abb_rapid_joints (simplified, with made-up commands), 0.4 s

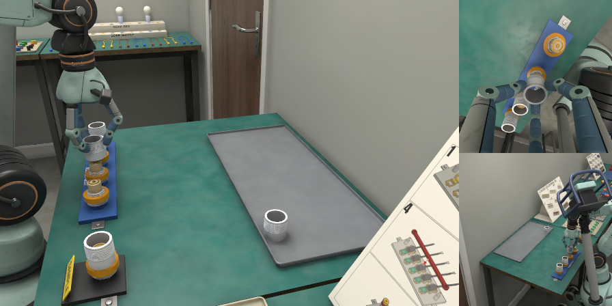R joints -28 -47 135 -6 79 -151, 150 47 113, 0 0 -100, -100 1 0, 34, tips 0 -25 146, 22 12 146, -21 12 146. Torso joints 23. Base. Camera 237 -691 444, 23 86 -46, 97 -26 0
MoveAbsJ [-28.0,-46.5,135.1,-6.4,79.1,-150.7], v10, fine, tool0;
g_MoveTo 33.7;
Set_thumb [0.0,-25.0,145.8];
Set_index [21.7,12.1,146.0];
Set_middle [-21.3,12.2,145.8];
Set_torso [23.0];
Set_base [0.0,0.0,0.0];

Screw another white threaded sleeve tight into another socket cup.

MoveAbsJ [-26.5,-46.3,135.5,-5.7,78.6,-156.0], v20, fine, tool0;
g_MoveTo 19.2;
Set_thumb [0.0,-14.1,141.6];
Set_index [7.4,4.1,139.4];
Set_middle [-7.4,4.6,139.8];
Set_base [-0.2,0.1,0.0];
